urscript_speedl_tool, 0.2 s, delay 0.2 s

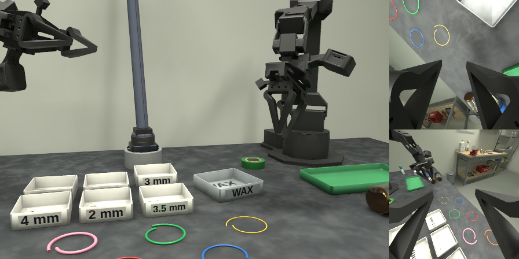R -190 -30 605, 91 26 -32, -30 -11 -95, 66. L 163 115 650, -11 94 -31, 52 32 79, 38. Camera 267, 0 18 98, 100 0 0

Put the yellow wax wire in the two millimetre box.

speedl(in_tool([0.000, 0.000, 0.000, 0.00, 0.00, 0.00]), a=5) # right
rq_move(0) # right
speedl(in_tool([0.027, -0.030, 0.114, 0.15, -0.66, 1.01]), a=5) # left
rq_move(179) # left
